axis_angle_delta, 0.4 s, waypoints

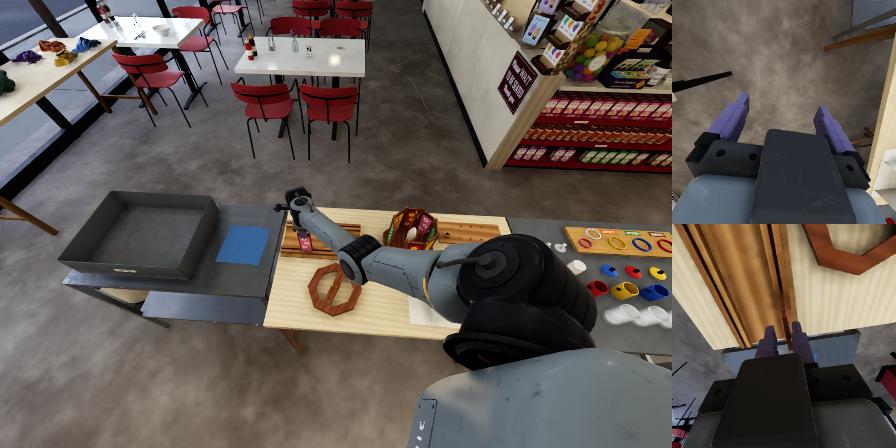R 536 -522 169, 0 0 -100, -35 94 0, 24. L 277 168 290, 18 0 -98, 0 -100 0, 94. Base. Head -66 55. Camera 189 -66 1022, 24 -52 -82, -91 -41 0

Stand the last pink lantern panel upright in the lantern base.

right position: 0.0 -0.1 -1.3; rotation: 0.06 -0.91 -0.42 0.3
left position: 0.0 0.0 0.0
base: 0.0 0.0 0.0
